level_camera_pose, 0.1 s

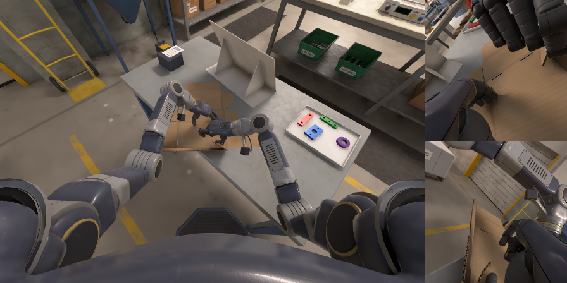R -13 589 345, -37 92 9, -90 -38 22, 30, tips 16 16 107, 16 78 107, 6 44 74, -10 40 66, -21 39 60. L -41 637 470, 1 100 1, -99 1 -11, 81, tips 14 2 124, 21 -95 126, 4 -94 125, -12 -96 122, -28 -97 106. Base. Head 0 60. Camera 1453, 0 87 50, 100 0 0
R497647336463592509410462522030t500500500i500500500m500500500r500500500l500500500 L490659367501600501401501489081t500500500i500500500m500500500r500500500l500500500 B500500500 E500500

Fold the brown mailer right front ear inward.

R495649333458590510412457521030r500499500 L489662367500600500401500489082t501500500m500498501l500501500
